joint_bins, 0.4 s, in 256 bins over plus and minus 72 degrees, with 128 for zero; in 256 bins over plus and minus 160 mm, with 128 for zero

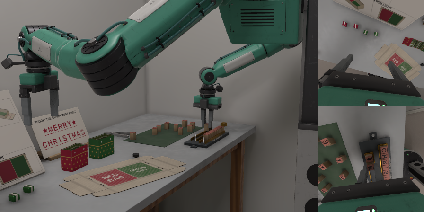R joints -20 61 -16 104 50 -64 122, 334 -490 53, 1 0 -100, -99 17 -1, 20. L joints 41 42 -46 94 56 -98 36, 593 303 234, 0 0 -100, 0 -100 0, 110. Torso joints 828. Base. Camera -117 1284 486, 35 -92 -19, -94 -35 -1

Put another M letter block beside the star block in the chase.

129 126 127 125 127 129 126 0 128 128 128 128 128 128 128 255 128 128 128 128
